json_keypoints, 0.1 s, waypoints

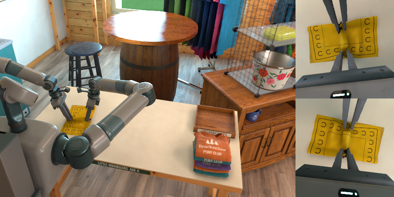R 562 -38 16, -6 28 -96, 97 23 0, 18. L 537 70 17, 7 -29 -95, -97 -23 0, 18. Base. Camera -654 -675 1045, 82 17 -55, 22 -97 2
{"right": {"points": [570.0, -71.8, 131.2, 544.0, -42.2, 16.3, 580.6, -33.6, 16.4]}, "left": {"points": [528.1, 104.7, 131.3, 518.7, 65.4, 16.7, 555.2, 74.2, 16.9]}, "base": [0.0, 0.0, 0.000]}

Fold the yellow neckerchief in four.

{"right": {"points": [570.9, -72.3, 127.2, 544.5, -42.6, 12.5, 580.2, -34.0, 12.4]}, "left": {"points": [529.2, 104.6, 128.5, 519.0, 66.0, 13.9, 554.9, 74.7, 13.7]}, "base": [0.1, 0.4, 0.000]}
